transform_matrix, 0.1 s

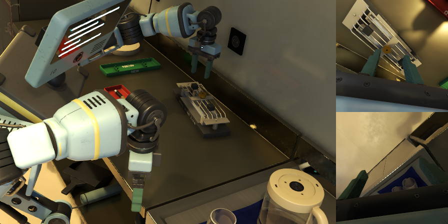R 424 -338 211, 0 0 -100, 0 100 0, 110. L 622 337 186, 0 0 -100, -79 62 0, 48. Base. Camera 415 -1079 881, 6 85 -53, 99 -1 11
right matrix: -1.000 0.000 0.001 0.424 0.000 1.000 0.000 -0.338 -0.001 0.000 -1.000 0.211; gripper: 0.110
left matrix: -0.617 -0.787 -0.001 0.622 -0.787 0.617 -0.003 0.337 0.003 -0.001 -1.000 0.186; gripper: 0.048
base: 0.000 0.000 0.000

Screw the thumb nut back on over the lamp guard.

done
